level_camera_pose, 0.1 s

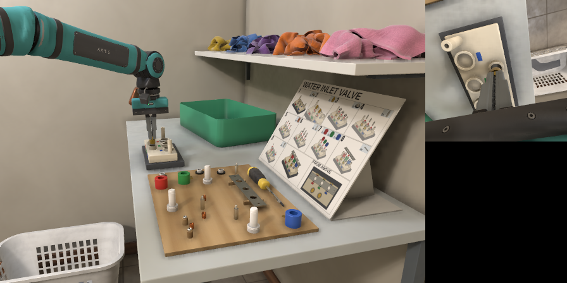R -199 281 1040, 1 100 0, -97 1 -26, 2. Camera 376, 0 28 96, 100 1 0
R450570510501600500403501474002

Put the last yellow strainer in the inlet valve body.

R450571510501600500403501474000
